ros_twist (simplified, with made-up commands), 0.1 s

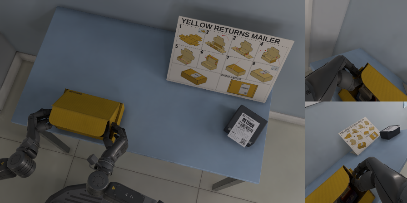R 447 -115 894, 74 53 -41, 58 -82 0, 5, tips 14 36 124, 22 57 126, 4 55 126, -13 55 121, -27 50 110. L 446 103 897, 73 -53 -44, -59 -81 -1, 9, tips 15 -32 125, 21 -57 127, 5 -55 124, -12 -50 121, -27 -52 109. Base. Camera 189 -330 2082, 31 7 -95, 24 -97 1

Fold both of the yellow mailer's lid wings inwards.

right_twist: {linear: {x: 0.000, y: 0.000, z: 0.000}, angular: {x: 0.00, y: 0.00, z: 0.00}}
right_gripper: {position: 0.000}
right_thumb: {thumb_x: 0.000, thumb_y: 0.000, thumb_z: 0.000}
right_index: {index_x: 0.000, index_y: 0.000, index_z: 0.000}
right_middle: {middle_x: 0.000, middle_y: 0.000, middle_z: 0.000}
right_ring: {ring_x: 0.000, ring_y: 0.000, ring_z: 0.000}
right_little: {little_x: 0.000, little_y: 0.000, little_z: 0.000}
left_twist: {linear: {x: -0.096, y: 0.013, z: -0.011}, angular: {x: 0.00, y: 0.00, z: 0.00}}
left_gripper: {position: 0.030}
left_thumb: {thumb_x: 0.001, thumb_y: 0.054, thumb_z: 0.002}
left_index: {index_x: 0.004, index_y: -0.104, index_z: -0.011}
left_middle: {middle_x: 0.000, middle_y: -0.051, middle_z: 0.005}
left_ring: {ring_x: 0.000, ring_y: -0.055, ring_z: 0.005}
left_little: {little_x: 0.000, little_y: -0.079, little_z: 0.000}
cmd_vel: {linear: {x: 0.000, y: 0.000}, angular: {z: 0.00}}
